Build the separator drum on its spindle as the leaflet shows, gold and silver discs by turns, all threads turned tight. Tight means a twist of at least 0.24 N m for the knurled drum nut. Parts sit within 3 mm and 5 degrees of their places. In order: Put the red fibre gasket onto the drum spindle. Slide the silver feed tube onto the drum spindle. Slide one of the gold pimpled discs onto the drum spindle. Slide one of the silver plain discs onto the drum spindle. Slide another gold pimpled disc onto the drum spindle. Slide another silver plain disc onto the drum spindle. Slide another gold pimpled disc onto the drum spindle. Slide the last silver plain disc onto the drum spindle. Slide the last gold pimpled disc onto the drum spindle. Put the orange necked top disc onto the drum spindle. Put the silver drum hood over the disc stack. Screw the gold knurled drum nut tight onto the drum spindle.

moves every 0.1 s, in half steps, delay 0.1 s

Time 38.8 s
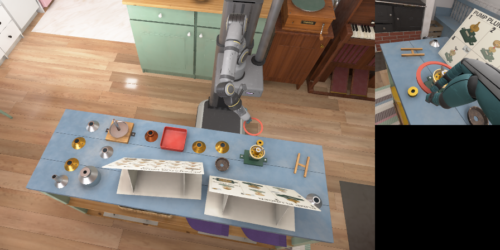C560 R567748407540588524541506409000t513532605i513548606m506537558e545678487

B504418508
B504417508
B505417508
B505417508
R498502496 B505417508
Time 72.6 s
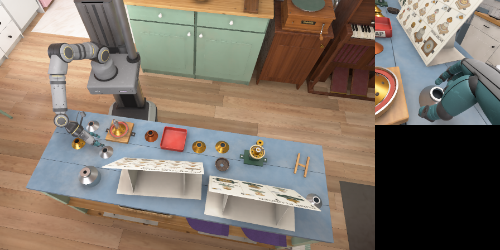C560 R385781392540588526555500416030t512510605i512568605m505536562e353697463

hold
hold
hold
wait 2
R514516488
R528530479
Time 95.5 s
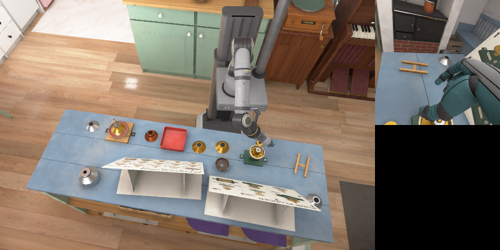C560 R598755378536588530565500424030t512510604i513568605m505536562e564680449

B505538499
B505533499
B504527499
B504521499
B502516500
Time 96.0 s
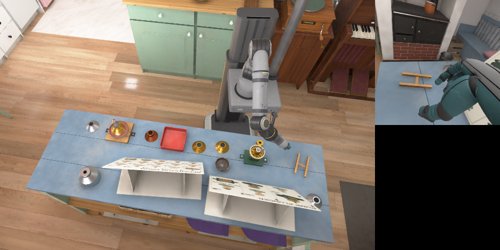C560 R614755375536588530564500424030t512510604i513568605m505536562e579680447

B502510500
hold
hold
hold
hold
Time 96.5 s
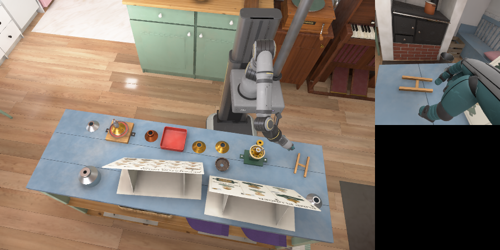C560 R616755375536588530564500424030t512510604i513568605m505536562e582680446

hold
R509510482500506500500
R520520465500514503500
R540536437499524504500
R556548414498534506500
R570558397497540507500
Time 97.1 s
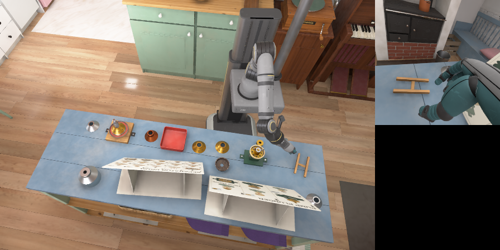C560 R620758368537589527557501418030t512510604i513568605m505536562e582682442

R578562388497544507500
R580564385495546509500
R580564382495548509500
R581564380494548508500
R581564380494548508500
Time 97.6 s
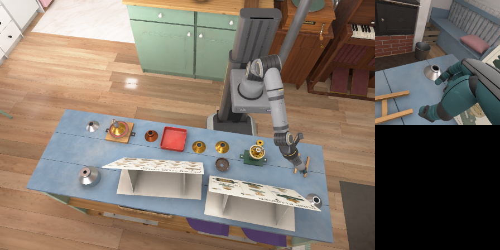C560 R633769350538591517535502406030t512510604i513568605m505536562e587688431

R581564383494548508500
R578562388494546508500
R567552405495538506500
R553540425495530506500
R535524451
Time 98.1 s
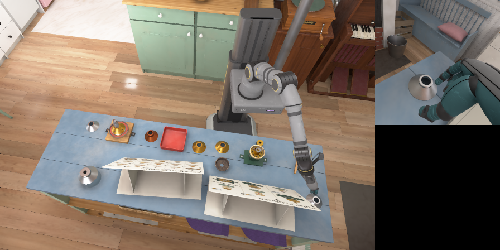C560 R648780328537593504506502400030t512510604i513568605m505536562e608704419

R521514471496512502500
R510506485
hold
hold
R498502496500500500500
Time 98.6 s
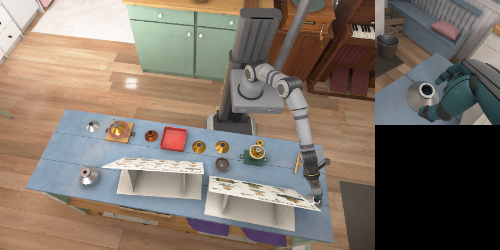C560 R650782325536593500501500400030t512510604i513568605m505536562e613708419

R499506494
R505516481
R509532466
R514544457
R514550457
R509550466
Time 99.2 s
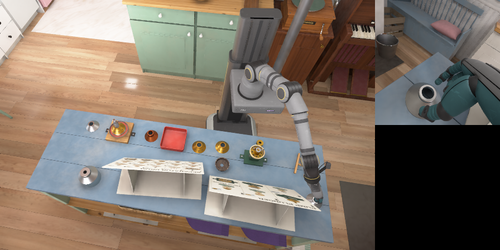C560 R652786321536593501501500400030t512510604i513568605m505536562e614716415

R505546478
R503534487
R501522493
hold
Rt500503500i500497500
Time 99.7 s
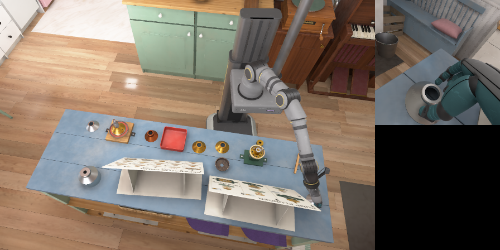C560 R653792319536593500501500400030t512510604i513568605m505536562e614722413

Rt500505500i500495500
Rt500505500i500495500
Rt500505500i500495500
Rt500503500i500497500
Rt501506499i501493499m500500498
Rm500500497
Rt500507499i501492499
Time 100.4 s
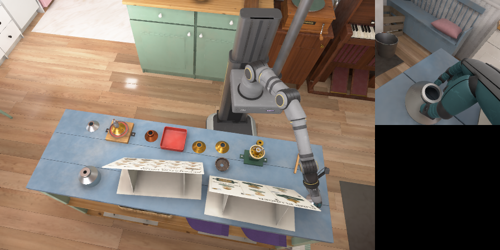C560 R653792319536593500501500400023t513515604i513564605m505536561e614721413

Rm500500497
hold
Rt500506499m500500497
hold
hold
R498492496m500501498
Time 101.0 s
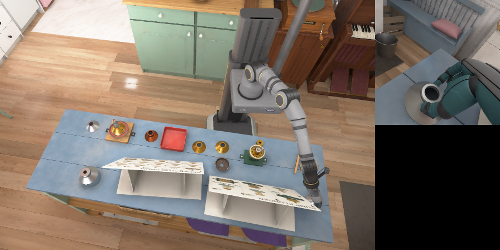C560 R653792319536593500501500400021t513516604i513562605m505536556e614721413

R496476499
R484450510
R471426523
R455406540t500504500i500497500m500500501
R443394552
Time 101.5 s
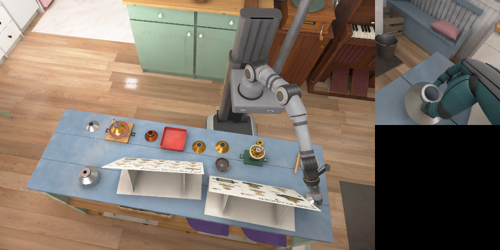C560 R649783321536593500501500400020t513517604i513561605m505537555e612712416

R430392562m500499502
R416398569i500495499
R401416575503498500500t500506500i500493499
R389434577t500506499
R379454580t500508499i501493499m500501499
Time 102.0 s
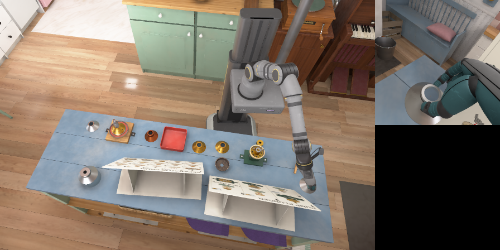C560 R634764334536593500501500400020t513517605i512561605m505537557e602691429

R372468579i501492499m500501498
R369478580502498501500e442440584
R368484578
R368486578
R366486580
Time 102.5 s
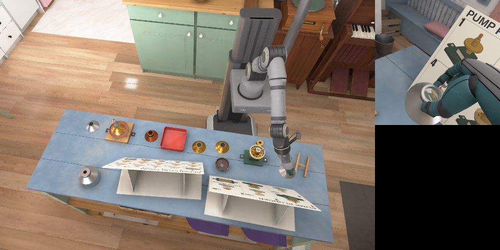C560 R611759349536593500502500400020t513517605i513561606m505537555e591681442

R365484579
R365484579
R365484579
R365486579
R366486577
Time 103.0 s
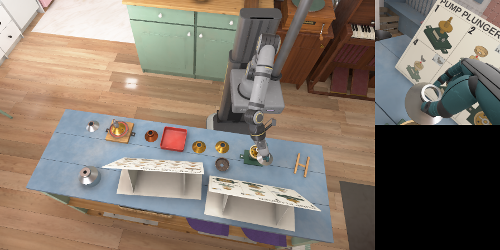C560 R586756364536593500502500400020t513517605i513561606m505537555e586676453

R365484579503498500500
R365484579
R365484579
R366484577
R368486578
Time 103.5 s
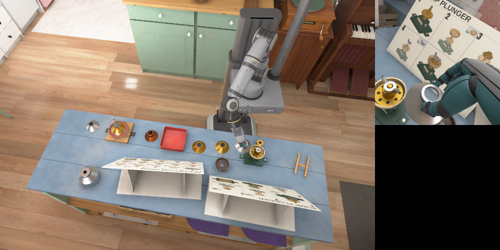C560 R561753379536593501503500400020t513517605i513561606m505537555e583675458

R369486577
R376486575t501507499i501494499
R393488563t501506499
R417492549t500505499i500495499m500500501
R448496530
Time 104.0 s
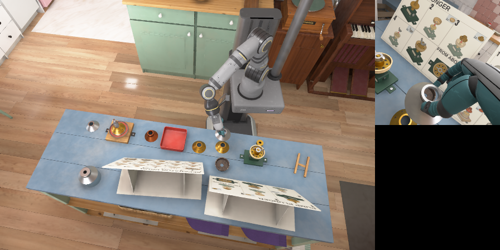C560 R539750392536593501503501400020t513517605i513561606m505537555e577677457

R472500516m500499502
Ri501495499
hold
hold
hold
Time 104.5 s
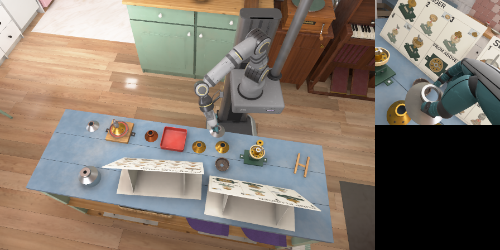C560 R536749394536593502503501400020t513517605i513561605m505536557e576677457

hold
B500496499
B500488498
B500478497
B500468496
B500459494
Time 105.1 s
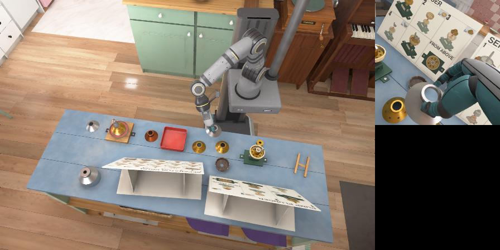C560 R528749395536593501502501400020t513517605i513561605m505536557e568677457

B499451493
B499445492
B499439491
B499433490
B499428490
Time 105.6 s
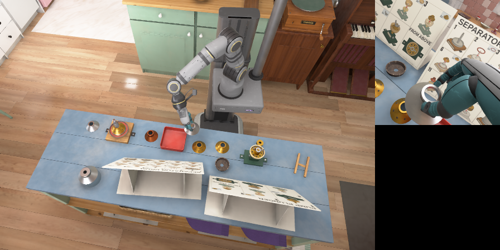C560 R497749398536593500499501400020t513517605i513561605m505536557e539677460

B499425489
B499424489
B499423489
B499424489
B499426489
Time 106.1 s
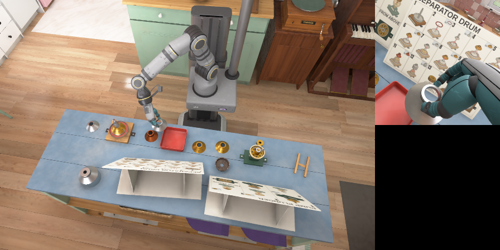C560 R456749405536593499495501400020t512517605i513561605m505536557e501677464

B499430489
B499434490
B499440491
B499446493
B499454494
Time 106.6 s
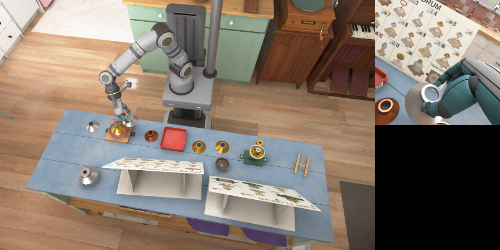C560 R424749411536593498492501400020t512517605i513561605m505536557e473677468

B500462494
B500471495
B500480497
B500490499
hold
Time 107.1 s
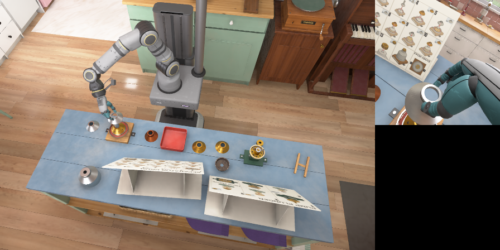C560 R407749414536593497491501400020t512517605i513561605m505536557e455677471

hold
hold
hold
R487508503
R478516508498500499500
R474534510
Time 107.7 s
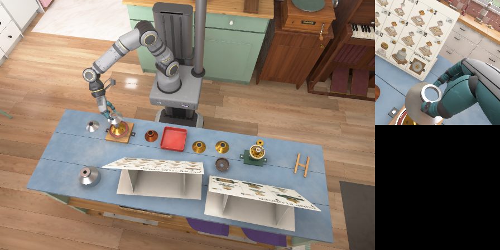C560 R407750414536593497491501400020t512517605i513561605m505536557e454677471

R477550510
R485556506
R492554501
R496540499
hold
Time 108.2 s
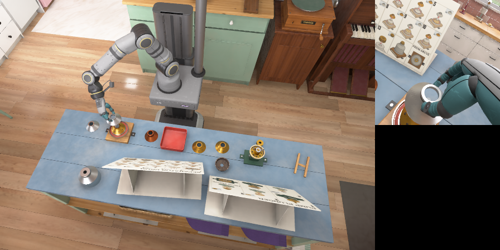C560 R404757416536593497491500400020t512517605i513561605m505536557e450679469

hold
hold
hold
hold
R498518496
R498534493
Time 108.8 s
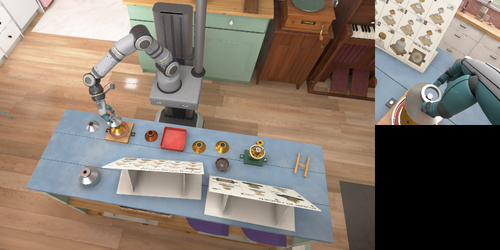C560 R404760416536593497491500400020t512517605i513561605m505536557e449680468

R498548493
R498552496
R498550499
R498546499
R500550497
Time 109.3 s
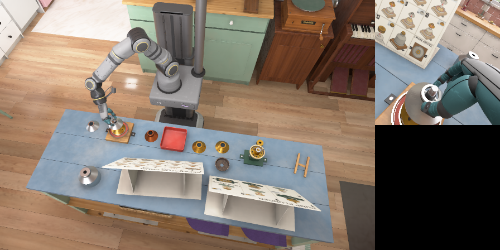C560 R403767415536593497491500400020t512517605i513561605m505536557e446682466

R500554497
R500552497
R498544499
R498530499
hold
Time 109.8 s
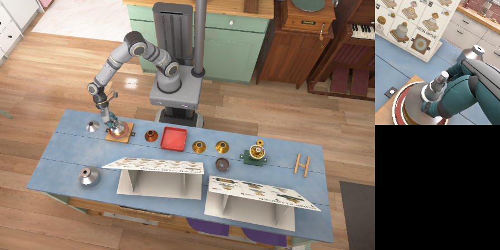C560 R403776415536593497491500400020t512517605i513561605m505536557e442685463

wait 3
Rt500504499i500496499
Rt500501500i500499500
Rt500499500i500501500
Rt500499500i500501500
Rt500498500i500502500
Rt500497500i500503500
Rt500495500i500506500m500500501
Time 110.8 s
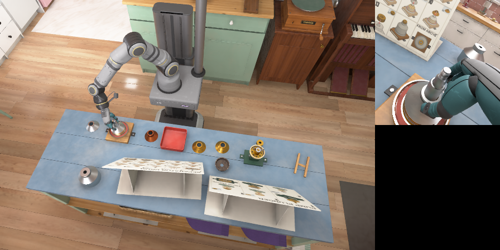C560 R403777415536593497491500400023t512515605i513563605m505536557e441685463

Rt500497500i500504500m500500503
Rm500500504
Rm500500504
hold
R500502497
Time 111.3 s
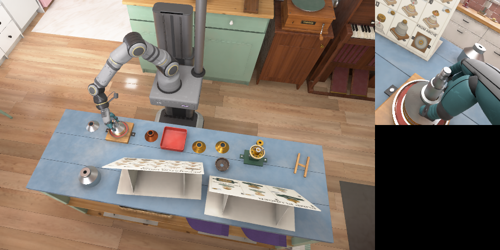C560 R403777415536593497491500400028t512511605i512567605m505536562e441685463

R500498497m500500501
R497480497
R493456499
R488422498
R488400498t500499500i500501500
R508404493500498500500
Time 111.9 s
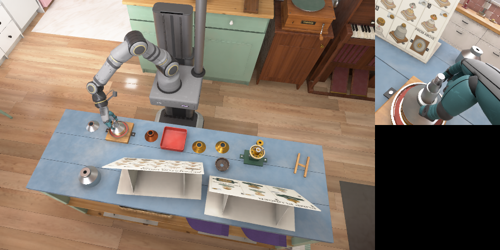C560 R403772415536593497491500400028t512511605i512567605m505536562e443684465

R536426488500494500500
R578460476501490498500
R615486469501484496500
R639502461501482496500
R652510461501480496500
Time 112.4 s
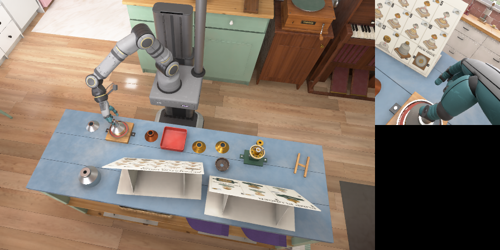C560 R413759413537593498496500400029t512510605i512568605m505536562e454678470

R656512459501480496500
R659514459501478496500
R659516461501478496500
R660520464501478496500
R660524467501480496500
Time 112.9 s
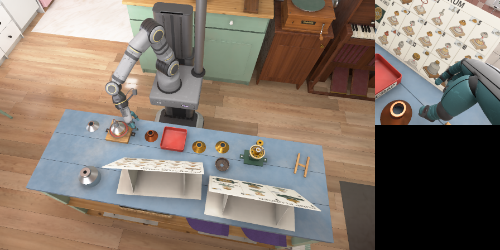C560 R442761406538592504509501400029t512510605i512568605m505536562e464675474

R659528471501480496500
R659532474501480496500
R658536479501480496500
R659538481501480496500
R659540484501480496500
